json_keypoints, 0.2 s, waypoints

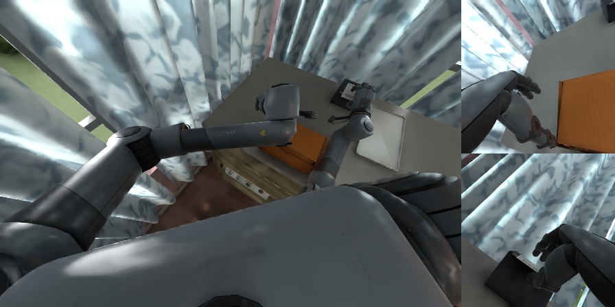R 516 -681 865, 65 -51 -57, 46 -34 82, 31, tips 17 23 124, 26 70 125, 6 71 125, -15 70 121. L 446 -237 915, 6 0 -100, -95 29 -6, 81, tips 17 2 124, 28 -95 125, 6 -96 125, -17 -95 121. Base. Head -14 62. Camera 112 -16 1354, 46 -11 -88, -24 -97 0
{"right": {"points": [438.4, -620.0, 933.9, 504.1, -672.0, 844.3, 527.5, -689.6, 886.3], "thumb": [16.7, 22.9, 123.7], "index": [25.7, 70.4, 124.5], "middle": [5.6, 70.8, 124.8], "ring": [-14.7, 70.5, 121.1]}, "left": {"points": [439.3, -237.8, 1035.2, 398.2, -222.7, 912.6, 494.4, -252.2, 918.2], "thumb": [16.7, 1.8, 124.0], "index": [28.0, -95.3, 125.1], "middle": [5.6, -95.7, 124.8], "ring": [-16.9, -95.4, 121.1]}, "base": [0.0, 0.0, 0.000], "head": [-0.246, 1.081]}

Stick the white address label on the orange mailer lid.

{"right": {"points": [439.0, -618.3, 933.7, 507.0, -672.0, 848.2, 525.8, -686.1, 881.9], "thumb": [16.7, 28.9, 123.7], "index": [25.7, 66.4, 124.5], "middle": [5.6, 65.8, 124.8], "ring": [-14.7, 65.5, 121.1]}, "left": {"points": [439.4, -237.7, 1035.1, 398.4, -222.6, 912.6, 494.4, -252.0, 918.1], "thumb": [16.6, 1.7, 124.0], "index": [28.1, -94.9, 125.2], "middle": [5.6, -94.8, 125.4], "ring": [-17.0, -95.6, 121.1]}, "base": [-0.1, 0.0, 0.000]}
